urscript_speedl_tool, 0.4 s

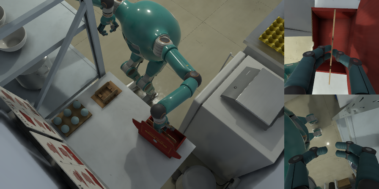R -167 1176 1018, -6 100 -5, -88 -8 -47, 18, tips 0 -18 130, 12 16 130, -12 17 130. L 151 1255 421, 18 98 -5, -63 8 -78, 0, tips 0 8 145, 12 -7 147, -12 -7 146. Base. Camera 1376, 3 89 45, 100 -4 0

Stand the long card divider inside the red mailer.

speedl(in_tool([0.000, 0.000, 0.000, 0.00, 0.00, 0.00]), a=5) # right
rq_move(219) # right
set_thumb([0.000, 0.000, 0.000]) # right
set_index([0.000, 0.000, 0.000]) # right
set_middle([0.000, 0.000, 0.000]) # right
speedl(in_tool([0.013, -0.004, 0.003, 0.00, 0.00, 0.00]), a=5) # left
rq_move(255) # left
set_thumb([0.000, 0.000, 0.000]) # left
set_index([0.000, 0.000, 0.000]) # left
set_middle([0.000, 0.000, 0.000]) # left
set_base([0.000, 0.000, 0.000])
